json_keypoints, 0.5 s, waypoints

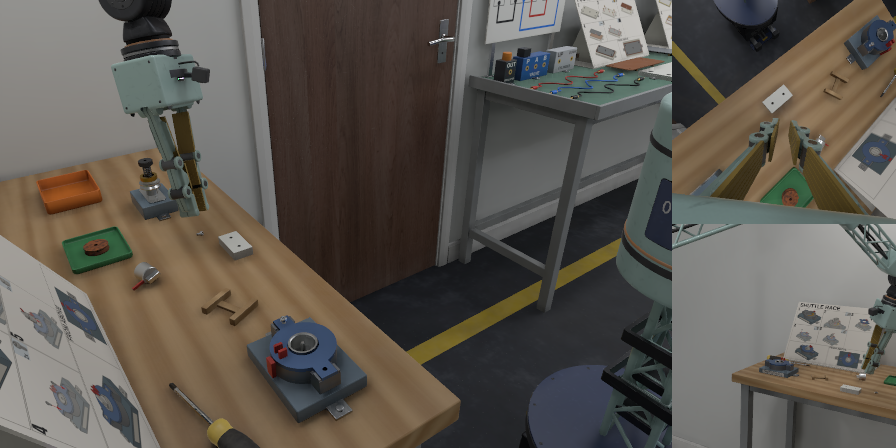R 827 -494 95, -2 27 -96, 73 66 17, 21. Base. Camera 1042 317 487, -47 -74 -49, -84 54 -2
{"arm": {"points": [828.9, -526.2, 210.1, 811.8, -507.1, 91.1, 841.8, -480.2, 98.2]}, "base": [0.0, 0.0, 0.000]}

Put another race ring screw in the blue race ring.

{"arm": {"points": [831.7, -550.1, 182.2, 819.4, -566.2, 62.2, 843.6, -533.2, 62.3]}, "base": [-0.2, 0.0, 0.000]}
